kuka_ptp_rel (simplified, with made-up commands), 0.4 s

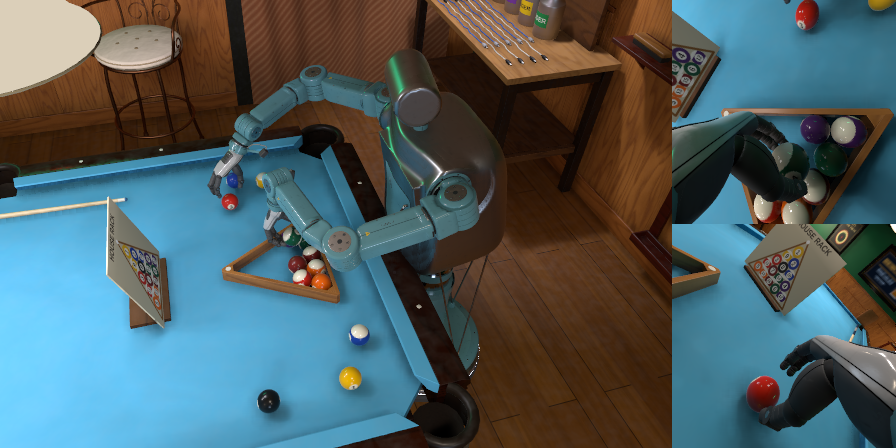R joints 92 59 -92 90 75 -44 16, 610 -318 837, -1 0 -100, 94 34 -1, 63, tips 15 8 124, 21 86 125, 4 85 126. L joints 84 3 -75 79 68 -99 56, 464 -35 852, -55 16 -82, -79 22 57, 51, tips 15 -12 124, 21 -79 125, 4 -78 125. Torso joints 221. Base. Camera 684 1186 2063, -20 -70 -68, -96 27 1

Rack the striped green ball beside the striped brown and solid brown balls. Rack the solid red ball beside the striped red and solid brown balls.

R: PTP_REL {A1 -0.03, A2 0.00, A3 0.00, A4 -0.05, A5 0.05, A6 0.04, A7 -0.07}
R: GRIP(63.3)
L: PTP_REL {A1 -0.26, A2 -0.16, A3 -0.13, A4 -0.29, A5 -0.28, A6 0.24, A7 -0.12}
L: GRIP(36.4)
